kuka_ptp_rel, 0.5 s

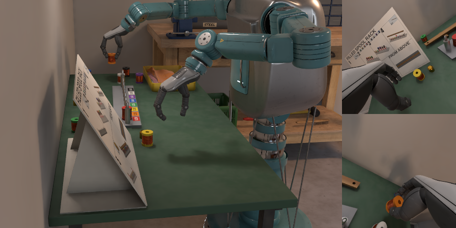R joints 87 61 -78 103 45 -75 69, 600 -358 129, 6 -3 -100, 92 -39 7, 26, tips 15 26 124, 21 66 125, 4 68 125. L joints 90 82 -87 132 48 -71 73, 464 358 113, 0 0 -100, -96 -28 0, 51, tips 15 -14 124, 21 -80 125, 4 -80 125. Torso joints 231. Base. Camera 691 1512 535, -18 -92 -34, -98 18 3

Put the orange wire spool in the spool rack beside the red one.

R: PTP_REL {A1 0.83, A2 -10.72, A3 -0.18, A4 2.59, A5 -0.89, A6 -3.22, A7 -0.27}
R: GRIP(11.7)
L: PTP_REL {A1 0.04, A2 0.00, A3 0.03, A4 0.04, A5 0.03, A6 -0.06, A7 0.00}
L: GRIP(51.3)
